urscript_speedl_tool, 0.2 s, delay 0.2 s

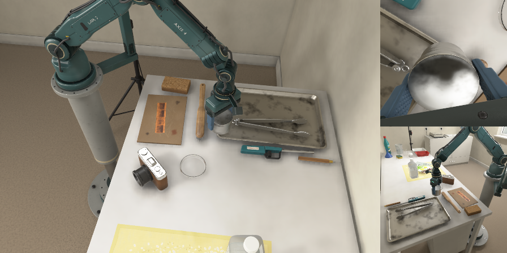R 103 788 663, 0 100 0, -80 0 -60, 78. Camera 883, 0 78 63, 100 0 0

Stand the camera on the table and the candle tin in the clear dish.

speedl(in_tool([0.067, 0.222, 0.005, 0.00, 0.00, 0.00]), a=5)
rq_move(115)
